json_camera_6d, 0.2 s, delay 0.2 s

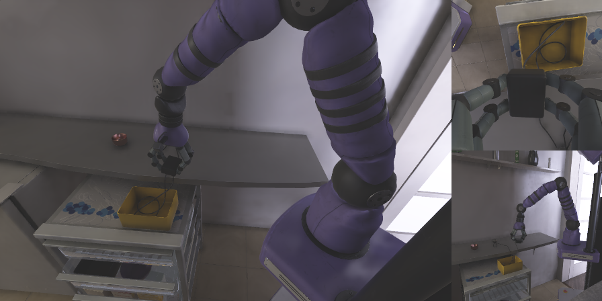R -163 43 632, -14 79 60, -98 -21 4, 38, tips 18 -27 146, 18 28 146, -18 27 146, -18 -27 145. Camera 1281, 5 -81 -58
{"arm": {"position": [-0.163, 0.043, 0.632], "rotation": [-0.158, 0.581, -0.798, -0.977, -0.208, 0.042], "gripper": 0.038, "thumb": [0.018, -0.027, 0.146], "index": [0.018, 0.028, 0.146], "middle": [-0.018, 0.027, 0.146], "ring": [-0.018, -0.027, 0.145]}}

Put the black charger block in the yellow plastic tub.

{"arm": {"position": [-0.155, 0.104, 0.620], "rotation": [-0.092, 0.582, -0.808, -0.992, -0.127, 0.022], "gripper": 0.024, "thumb": [0.018, 0.002, 0.134], "index": [0.019, -0.014, 0.125], "middle": [-0.017, -0.014, 0.126], "ring": [-0.017, 0.010, 0.129]}}
